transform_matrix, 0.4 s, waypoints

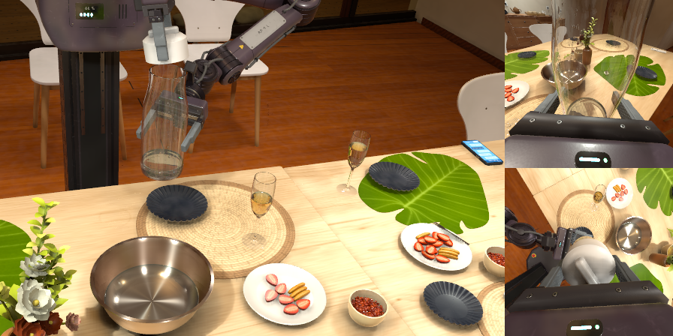R 471 59 394, 19 14 -97, 91 -39 12, 84. L 482 60 193, 71 -62 -33, -66 -75 0, 94. Camera 1493 -249 813, -75 39 -54, 39 91 13
right matrix: 0.361 0.912 0.193 0.471 0.909 -0.391 0.145 0.059 0.208 0.123 -0.970 0.394; gripper: 0.084
left matrix: 0.251 -0.663 0.706 0.482 -0.221 -0.749 -0.625 0.060 0.942 0.001 -0.334 0.193; gripper: 0.094

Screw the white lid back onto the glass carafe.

right matrix: 0.361 0.912 0.193 0.470 0.910 -0.390 0.139 0.060 0.202 0.125 -0.971 0.407; gripper: 0.070
left matrix: 0.337 -0.658 0.673 0.480 -0.190 -0.748 -0.637 0.023 0.922 0.087 -0.377 0.193; gripper: 0.080
